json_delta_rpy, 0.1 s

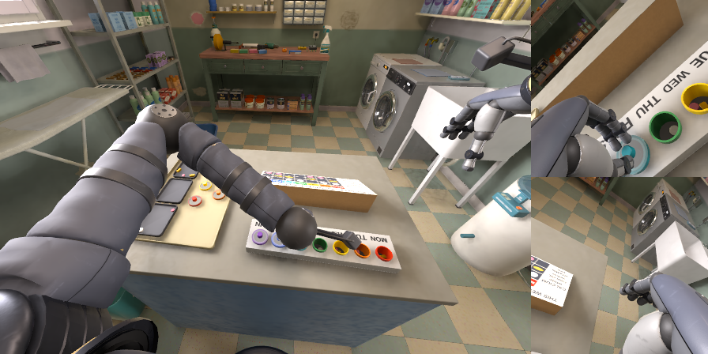R 568 -222 339, 0 0 -100, 100 0 0, 96, tips 15 -12 123, 21 106 124, 4 106 125, -13 107 122, -28 104 102. L 435 35 64, 0 0 -100, -100 -7 0, 12, tips 15 -33 124, 24 -61 125, 6 -60 125, -10 -43 56, -22 -42 51. Base. Head 20 42. Camera 129 28 556, 70 25 -67, 34 -94 0

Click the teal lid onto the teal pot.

{"left": {"position": {"x": 2.6, "y": 3.7, "z": 9.4}, "grip": 0.20, "thumb": {"thumb_x": 0.0, "thumb_y": 2.2, "thumb_z": 0.0}, "index": {"index_x": -0.1, "index_y": -1.2, "index_z": 0.0}, "middle": {"middle_x": 0.0, "middle_y": -2.1, "middle_z": 0.0}, "ring": {"ring_x": -0.4, "ring_y": 0.7, "ring_z": 1.6}, "little": {"little_x": 0.3, "little_y": 1.0, "little_z": 1.6}}}
